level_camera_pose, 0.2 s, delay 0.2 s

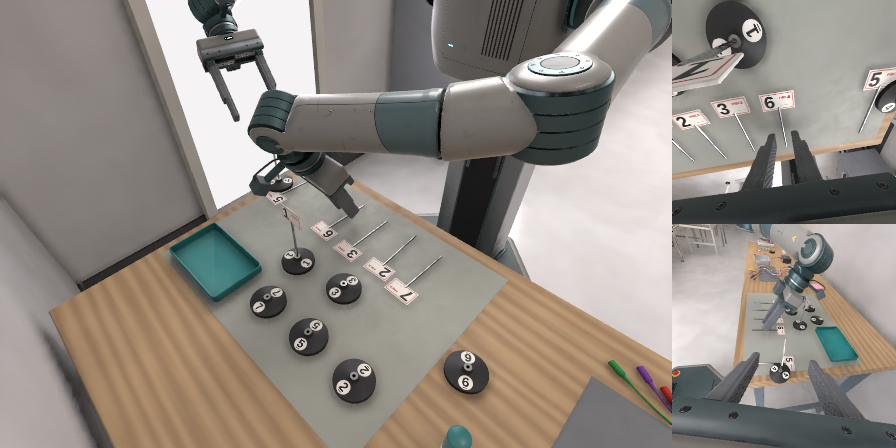R -179 367 735, 39 59 -71, -88 0 -48, 82. L 0 493 561, 35 88 31, -65 0 76, 26. Camera 524, -3 69 72, 100 4 0
R455592434539559429412500452082 L500623390535588531435500576026

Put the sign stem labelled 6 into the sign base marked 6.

R455591434540558429413500452082 L500624390536588531434500576026
